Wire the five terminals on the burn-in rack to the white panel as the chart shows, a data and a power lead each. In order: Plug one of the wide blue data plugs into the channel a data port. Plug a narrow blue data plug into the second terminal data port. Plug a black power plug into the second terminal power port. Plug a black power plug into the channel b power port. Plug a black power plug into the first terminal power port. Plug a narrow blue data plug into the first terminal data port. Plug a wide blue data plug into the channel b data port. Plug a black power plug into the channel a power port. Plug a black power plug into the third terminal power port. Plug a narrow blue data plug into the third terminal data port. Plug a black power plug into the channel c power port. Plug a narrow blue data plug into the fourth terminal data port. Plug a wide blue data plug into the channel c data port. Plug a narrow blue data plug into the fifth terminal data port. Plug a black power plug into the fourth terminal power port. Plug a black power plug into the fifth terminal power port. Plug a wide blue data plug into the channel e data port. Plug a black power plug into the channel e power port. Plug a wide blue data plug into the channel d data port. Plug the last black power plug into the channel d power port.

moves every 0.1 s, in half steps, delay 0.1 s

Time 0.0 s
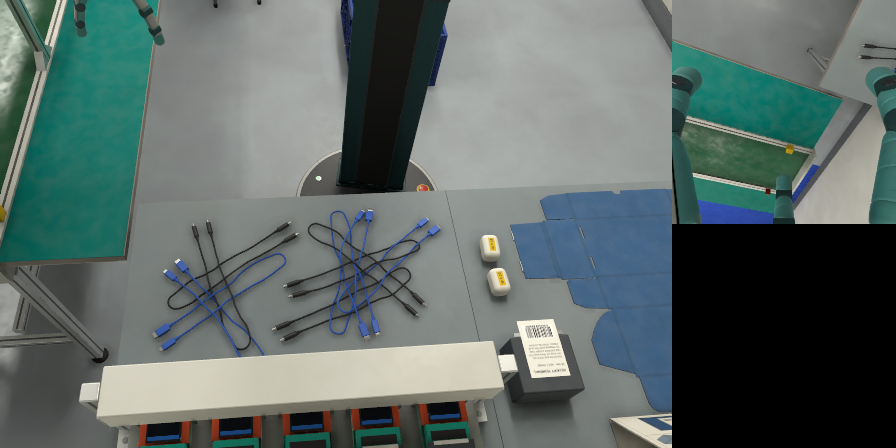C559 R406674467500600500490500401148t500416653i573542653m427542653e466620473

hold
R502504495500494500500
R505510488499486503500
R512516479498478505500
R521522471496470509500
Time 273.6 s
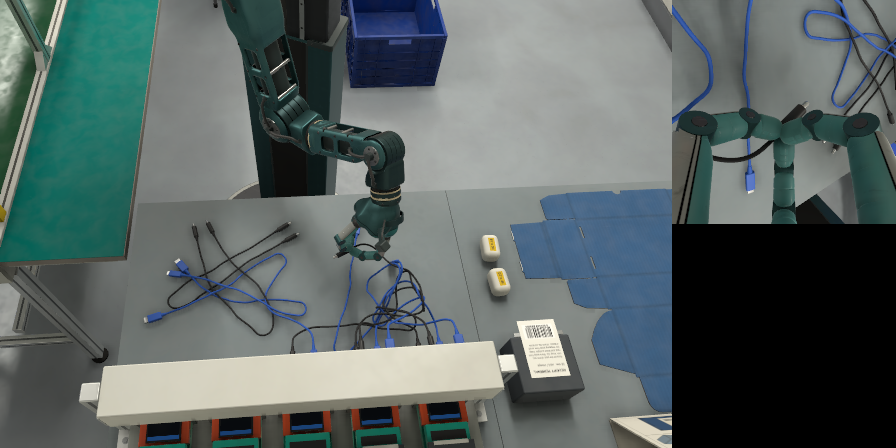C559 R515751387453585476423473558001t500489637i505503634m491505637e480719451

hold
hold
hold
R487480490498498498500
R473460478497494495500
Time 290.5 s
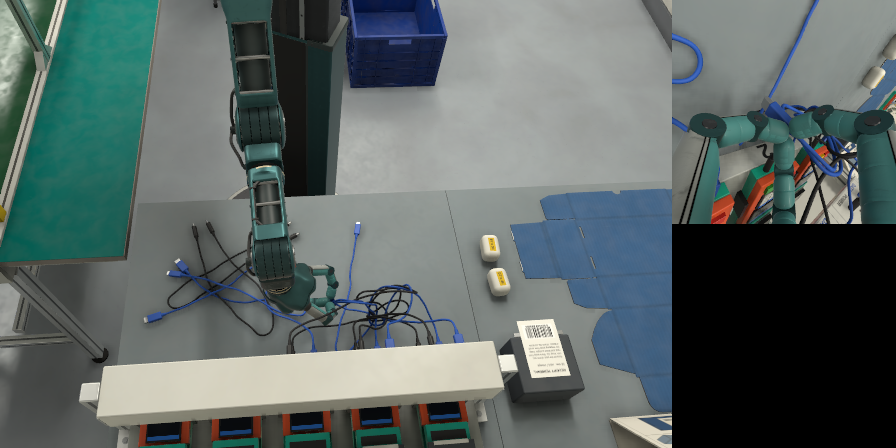C559 R507753358567574506575434493004t500497637i512507637m489507636e472693418

Rt500502497i494497497m505497497
Rt500505495i490494494m509495494
Rt500508494i489494492m511494492
Rt500507496i492495494m509495494
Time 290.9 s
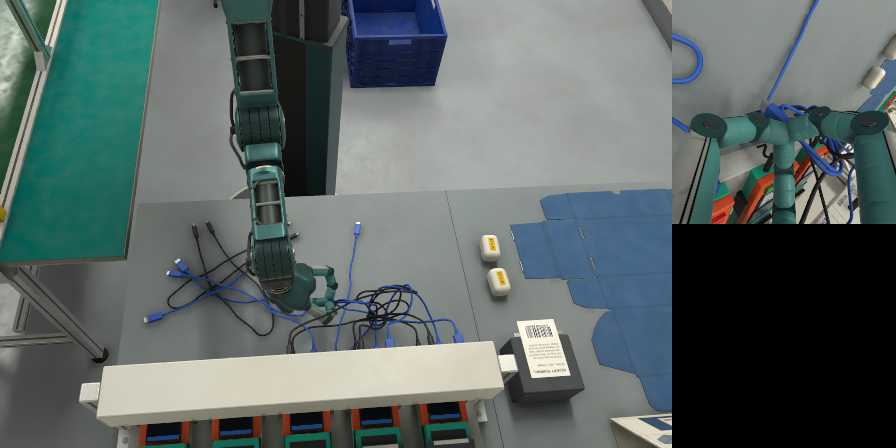C559 R506753358567574506575434493000t500497635i510506636m491505635e472693418

Rt500507495i491495493m508495494
hold
Rt500507495m509495494
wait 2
R495498507
R487494516i492495494
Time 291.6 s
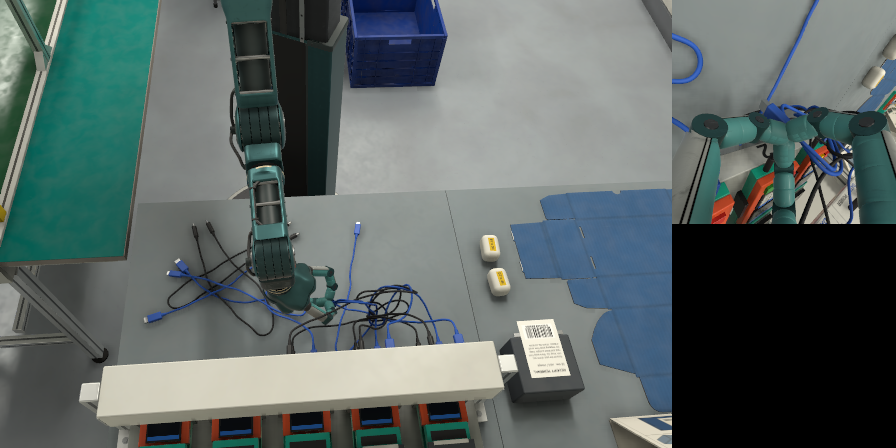C559 R506753358567574506575434493000t500497635i509505635m492505635e471693419

R481488530
R478480541
R476470553
R476464553
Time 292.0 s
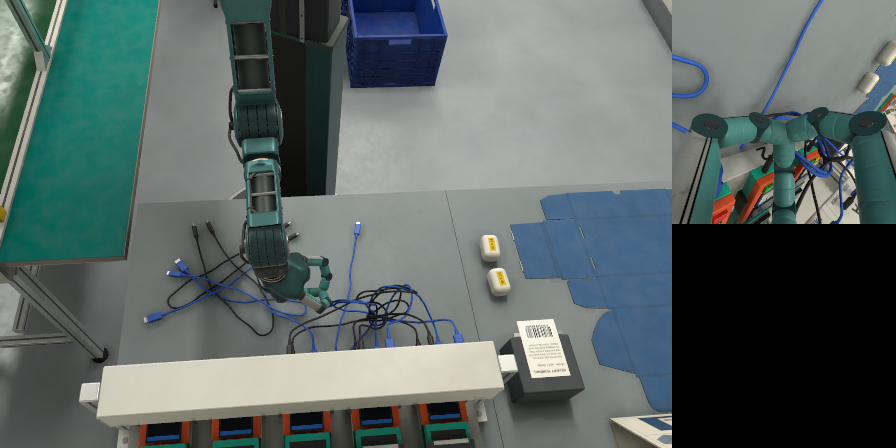C559 R503751364566575505575434493000t500497635i509505635m492505635e470696425

R485476536t500503498i496498497m504498497
Rt500500499i500500499m500500499
Ri500500499
Rt500500499i500500499m501500499
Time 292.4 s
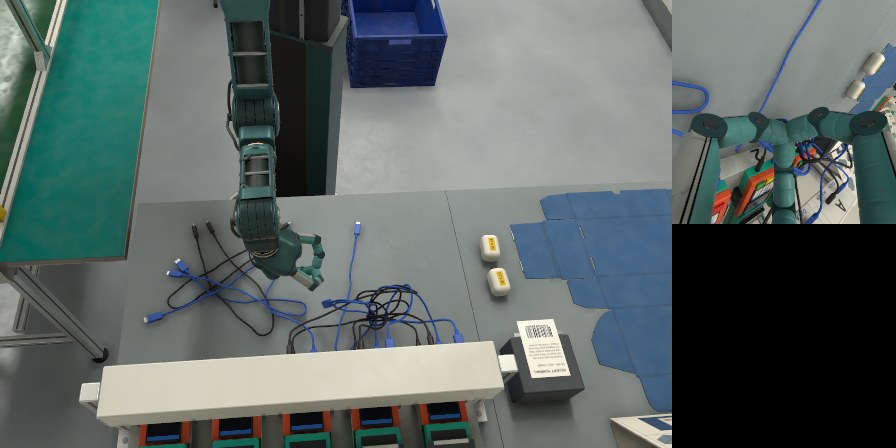C559 R500746372566575505575434493001t500496636i510506635m491505635e468700432

hold
hold
R500490524t500499500i499500500m501500500
R501482545498498500500t500493501i502501501m497502501
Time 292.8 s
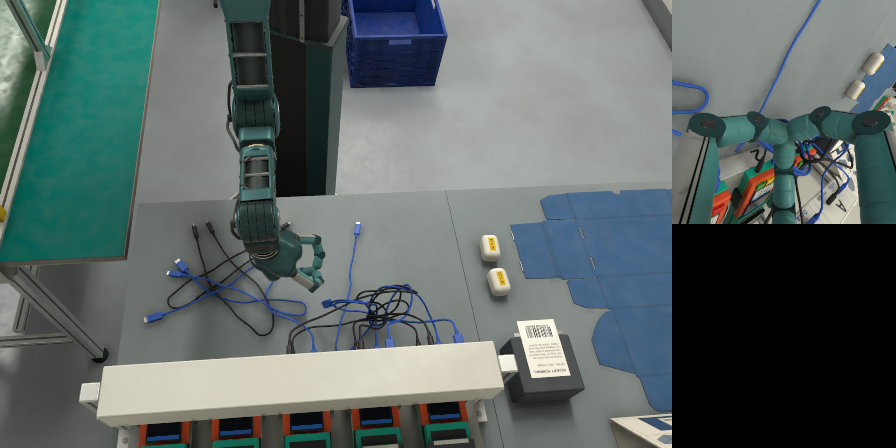C559 R500746372567574506575434493002t500496635i510506635m490506635e468700433

R506488552496486499500t500487501i506503501m494504501
R515498549496470499500t500487501i507504501m493504501
R525508546498464502500
R530514543501462506500i502501500
